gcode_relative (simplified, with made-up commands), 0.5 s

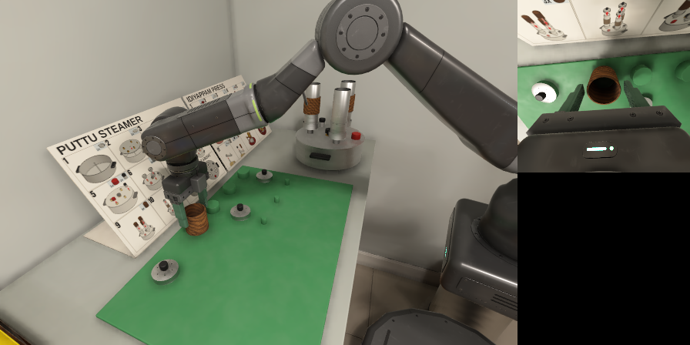R 701 304 63, -1 0 -100, 22 -98 0, 74. Base. Camera 254 604 468, 53 -68 -50, -80 -59 -4

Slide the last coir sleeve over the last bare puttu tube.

G91 G1 X-0.1 Y-0.2 Z-9.7 A0.0 B0.0 C0.0 S34.3
